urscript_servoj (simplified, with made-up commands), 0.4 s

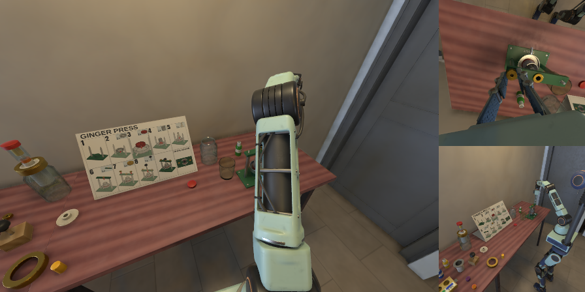R joints 14 44 -31 61 21 80 104, 559 -306 1126, 0 0 -100, -56 83 0, 26. Torso joints 424. Base. Camera 4 114 1574, 78 -19 -60, -24 -97 0
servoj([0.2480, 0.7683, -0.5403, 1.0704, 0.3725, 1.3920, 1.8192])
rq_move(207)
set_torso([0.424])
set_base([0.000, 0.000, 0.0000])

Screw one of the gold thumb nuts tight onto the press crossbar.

servoj([0.1845, 0.8038, -0.6824, 1.0645, 0.4777, 1.4177, 2.5226])
rq_move(188)
